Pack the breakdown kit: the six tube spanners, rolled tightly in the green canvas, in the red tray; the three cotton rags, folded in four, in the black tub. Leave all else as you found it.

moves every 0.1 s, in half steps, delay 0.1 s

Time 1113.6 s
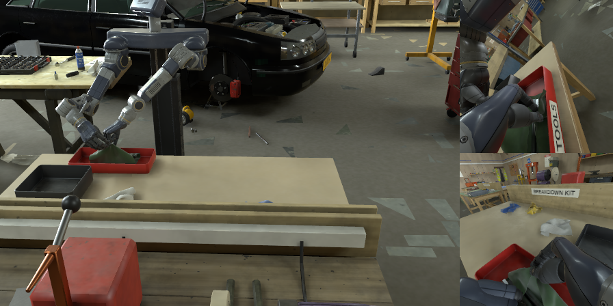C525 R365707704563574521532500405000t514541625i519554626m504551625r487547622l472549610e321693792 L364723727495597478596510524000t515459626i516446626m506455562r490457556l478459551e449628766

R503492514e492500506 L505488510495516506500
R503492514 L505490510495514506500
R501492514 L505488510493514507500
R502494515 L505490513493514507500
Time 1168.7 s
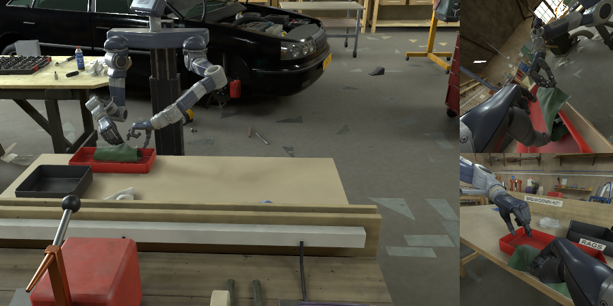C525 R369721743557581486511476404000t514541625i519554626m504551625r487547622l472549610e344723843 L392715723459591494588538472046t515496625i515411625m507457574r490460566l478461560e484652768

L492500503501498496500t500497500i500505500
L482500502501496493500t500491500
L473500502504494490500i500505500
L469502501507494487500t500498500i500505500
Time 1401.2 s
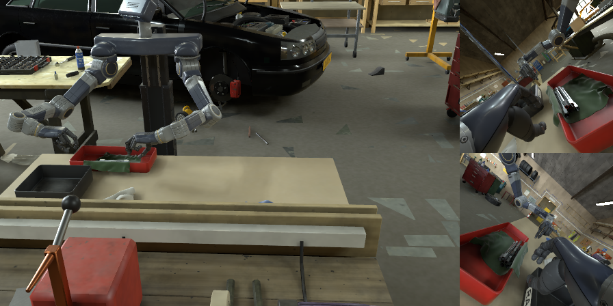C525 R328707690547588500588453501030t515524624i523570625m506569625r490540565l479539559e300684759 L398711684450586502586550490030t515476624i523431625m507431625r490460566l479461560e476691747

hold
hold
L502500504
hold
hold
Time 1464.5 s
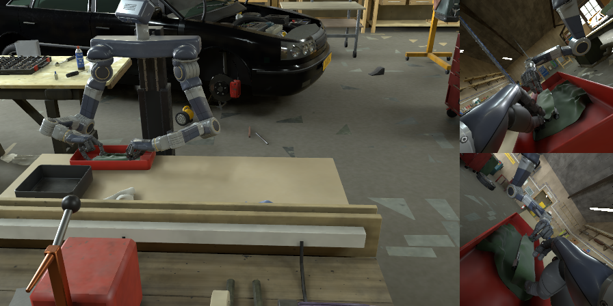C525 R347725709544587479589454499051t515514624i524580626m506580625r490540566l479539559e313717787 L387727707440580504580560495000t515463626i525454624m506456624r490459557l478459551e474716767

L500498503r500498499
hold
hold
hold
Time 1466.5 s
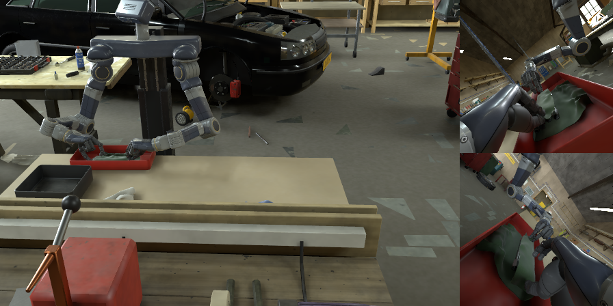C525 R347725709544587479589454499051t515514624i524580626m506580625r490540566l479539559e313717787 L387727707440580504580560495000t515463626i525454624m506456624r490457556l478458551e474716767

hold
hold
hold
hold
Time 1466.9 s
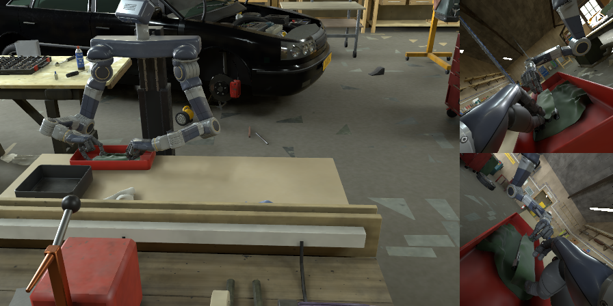C525 R347725709544587479589454499051t515514624i524580626m506580625r490540566l479539559e313717787 L387727707440580504580560495000t515463626i525454624m506456624r490457556l478458551e474716767

hold
hold
hold
hold
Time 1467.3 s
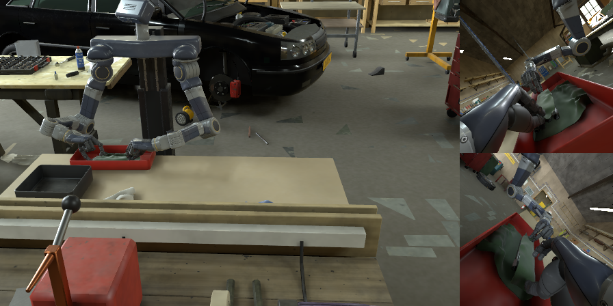C525 R347725709544587479589454499051t515514624i524580626m506580625r490540566l479539559e313717787 L387727707440580504580560495000t515463626i525454624m506456624r490457556l478458551e474716767

hold
hold
hold
hold
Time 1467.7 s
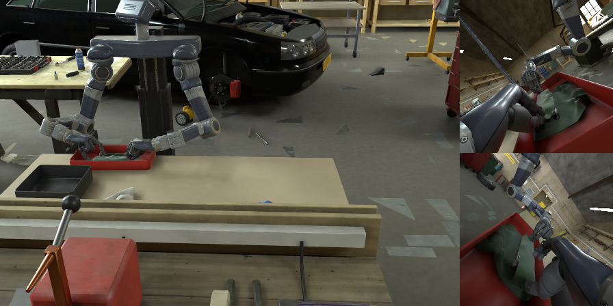C525 R347725709544587479589454499051t515514624i524580626m506580625r490540566l479539559e313717787 L387727707440580504580560495000t515463626i525454624m506456624r490457556l478458551e474716767

hold
hold
hold
hold
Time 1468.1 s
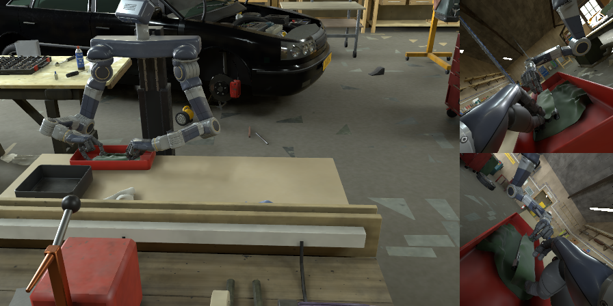C525 R347725709544587479589454499051t515514624i524580626m506580625r490540566l479539559e313717787 L387727707440580504580560495000t515463626i525454624m506456624r490457556l478458551e474716767

hold
hold
hold
hold
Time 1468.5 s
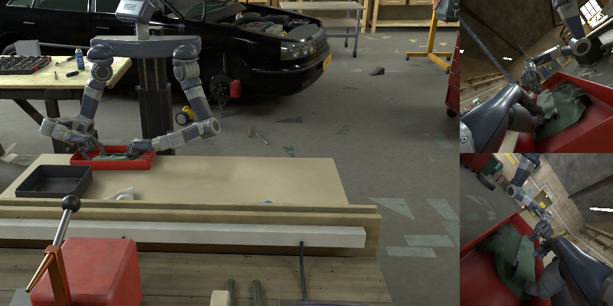C525 R347725709544587479589454499051t515514624i524580626m506580625r490540566l479539559e313717787 L387727707440580504580560495000t515463626i525454624m506456624r490457556l478458551e474716767

hold
hold
hold
R496496502503500500500 L500494500
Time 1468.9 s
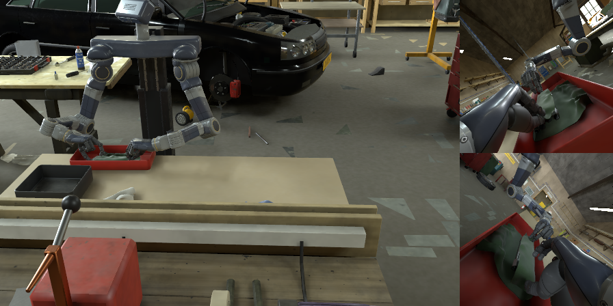C525 R347725709544587479589454499051t515514624i524580626m506580625r490540566l479539559e313717787 L387727707440580504580560495000t515463626i525454624m506456624r490457556l478458551e474716767

R492494503506500497500 L500490497501500499500
R489492503510500495500 L500486497500500497500
R487492502511500494500 L500484497
R486492501511498494500 L500484494
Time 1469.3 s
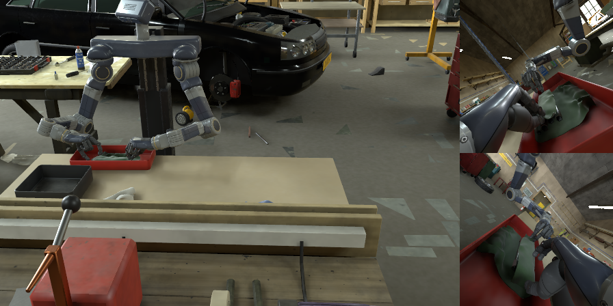C525 R345724709547587484587452496051t515514624i524580626m506580625r490540566l479539559e310715785 L387724706441581504580559495000t515463626i525454624m506456624r490457556l478458551e475715764

R485494502510496493500e477486490 L500484492500498497500
R486496503508496494500 L501484490
R486498503508496494500 L501486490
R487498502508496494500 L501488490
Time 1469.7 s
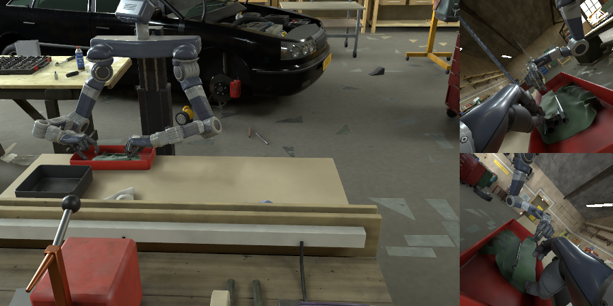C525 R341723710553585493585447495051t515514624i524580626m506580625r490540566l479539559e306713783 L387721704442581504581558496000t516463626i525454624m506456624r490457556l478458551e476713761

R490500502507496495500 L502488489499500499500
R493500502504496498500 L501492493
R496500502503498500500 L501494496
L503496500500500500500e508492491
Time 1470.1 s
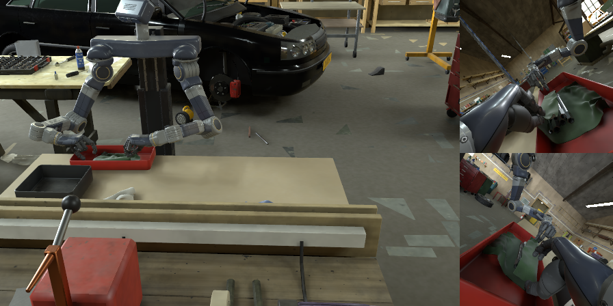C525 R340723710554584496584446495051t515514624i524580626m506580625r490540566l479539559e304711781 L387719702443582503582558495000t516463625i525454624m506456623r490457556l478458551e476712758

Le507494493
hold
hold
hold
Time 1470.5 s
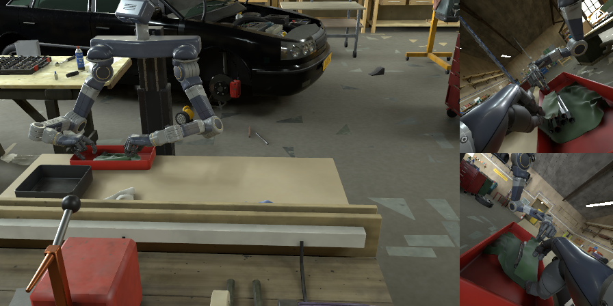C525 R340723710554584497584446495051t515514624i524580626m506580625r490540566l479539559e304712781 L387719702443582504582557495000t516463626i525454624m506456623r490457556l478458551e477711758

hold
hold
L501498501
hold
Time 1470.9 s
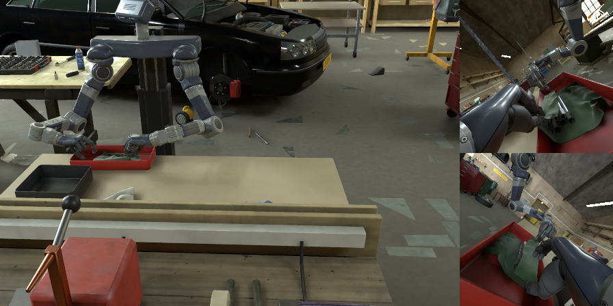C525 R340723710554584497584446495051t515514624i524580626m506580625r490540566l479539559e304712781 L387719702443582504582557495000t516463625i525454624m506456623r490457556l478458551e477711758

hold
hold
hold
L503496500
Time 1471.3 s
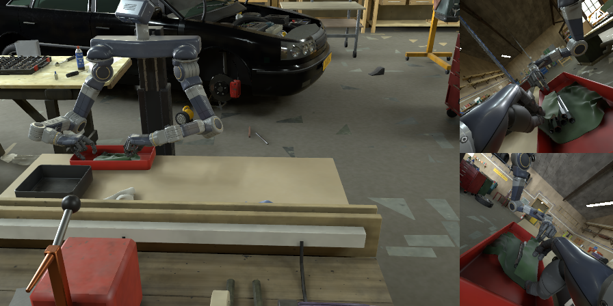C525 R340723710554584497584446495051t515514624i524580626m506580625r490540566l479539559e304712781 L387719702443582504582558495000t516463625i525454624m506456623r490457556l478458551e477711758

L503492497
L501486496
L503484494
L504484496
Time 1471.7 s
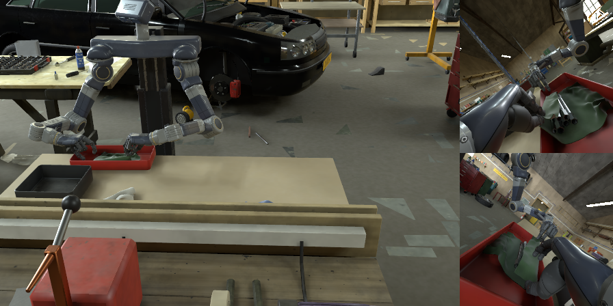C525 R340723710554584497584446495051t515514624i524580626m506580625r490540566l479539559e304712781 L387717700443582504582557495000t516463625i525454624m506456623r490457556l478458551e478710756

L504486496
L503488497
L503492497
hold
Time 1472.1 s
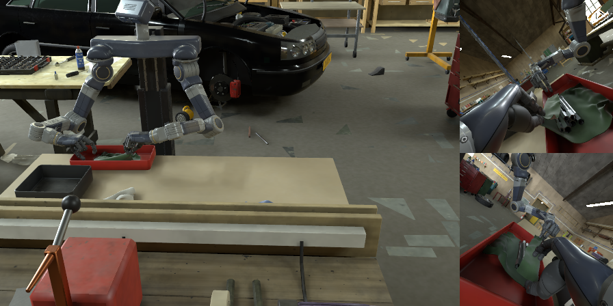C525 R340723710554584497584446495051t515514624i524580626m506580625r490540566l479539559e304712781 L387715699443582504582557495000t516463625i525454624m506456623r490457556l478458551e478709755

hold
hold
hold
hold
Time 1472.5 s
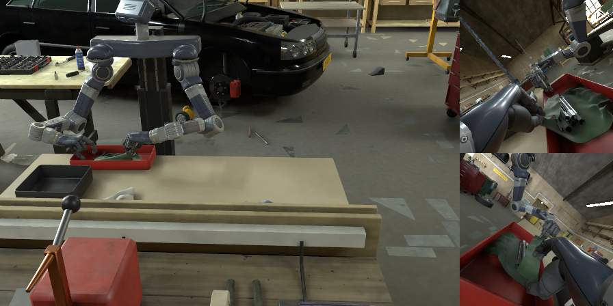C525 R340723710554584497584446495051t515514624i524580626m506580625r490540566l479539559e304712781 L387715699443582504582558495000t516463625i525454624m506456623r490457556l478458551e478709754

hold
hold
R502502504
R502506507501500499500
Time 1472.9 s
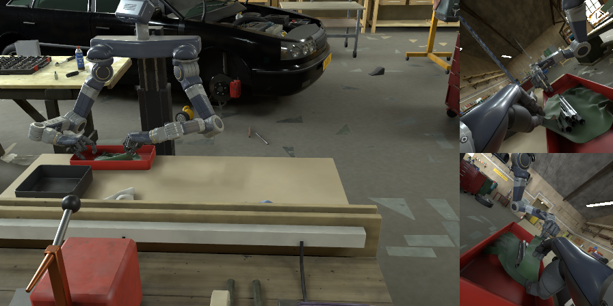C525 R340723710554584497584446495051t515514624i524580626m506580625r490540566l479539559e305712781 L387715699443582504582558495000t516463625i525454624m506456623r490457556l478458551e478709754

R502510507
R500512508
R500512508
R502512507
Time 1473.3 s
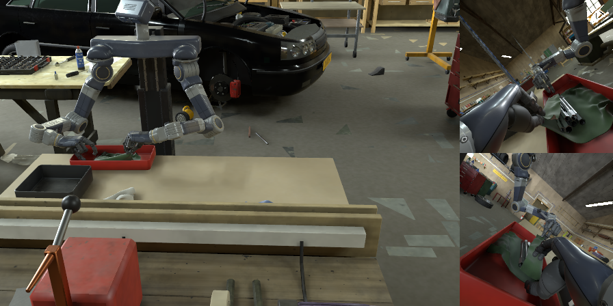C525 R340726711555584497584445494051t515514624i524580626m506580625r490540566l479539559e306713782 L387715699443582504582558495000t516463625i525454624m506456623r490457556l478458551e478709754

R500508506
R499504504
R500502503
hold
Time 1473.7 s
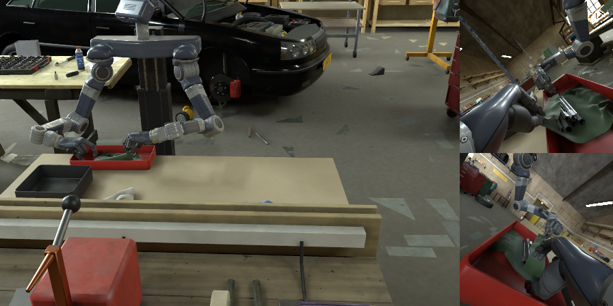C525 R339728712554584497584445495051t515514624i524580626m506580625r490540566l479539559e306713783 L387715699443582504582558495000t516463625i525454624m506456623r490457556l478458551e478709754

hold
hold
hold
hold
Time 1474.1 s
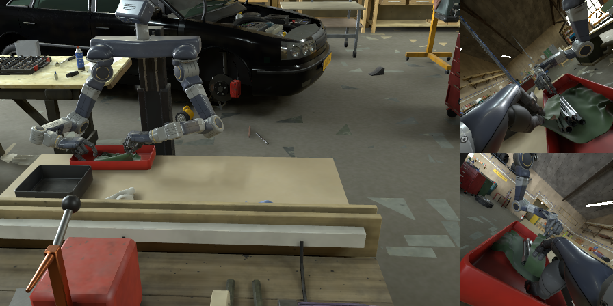C525 R339728712554584497584445494051t515514624i524580626m506580625r490540566l479539559e307713783 L387715699443582504582558495000t516463625i525454624m506456623r490457556l478458551e478709754

hold
hold
hold
hold
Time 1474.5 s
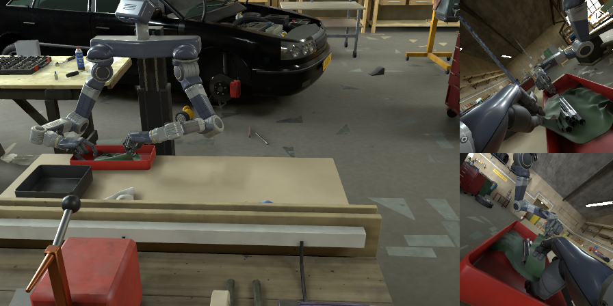C525 R339728712554584497584445495051t515514624i524580626m506580625r490540566l479539559e306713783 L387715699443582504582558495000t516463625i525454624m506456623r490457556l478458551e478709754

hold
hold
hold
hold
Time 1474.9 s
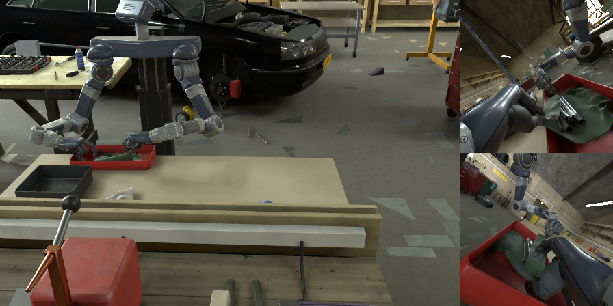C525 R339728712554584497584445495051t515514624i524580626m506580625r490540566l479539559e306713783 L387715699443582504582558495000t516463625i525454624m506456623r490457556l478458551e478709754

hold
hold
hold
hold
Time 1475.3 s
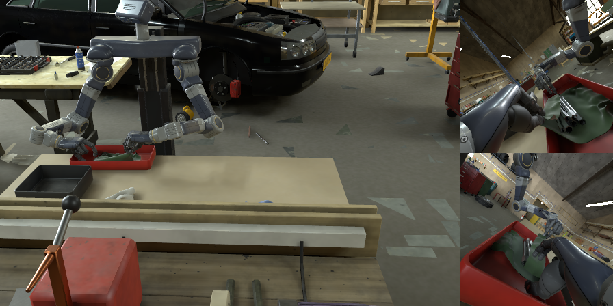C525 R339728712554584497584445495051t515514624i524580626m506580625r490540566l479539559e306713783 L387715699443582504582558495000t516463625i525454624m506456623r490457556l478458551e478709754

hold
hold
hold
hold
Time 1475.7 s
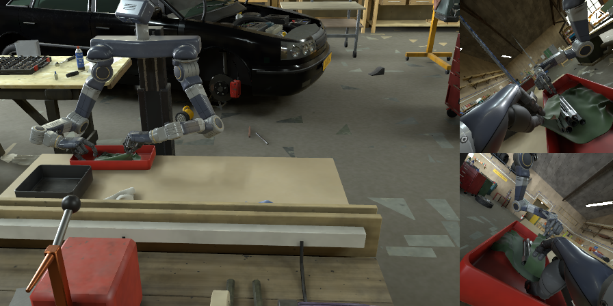C525 R339728712554584497584445495051t515514624i524580626m506580625r490540566l479539559e306713783 L387715699443582504582558495000t516463625i525454624m506456623r490457556l478458551e478709754

hold
hold
hold
hold
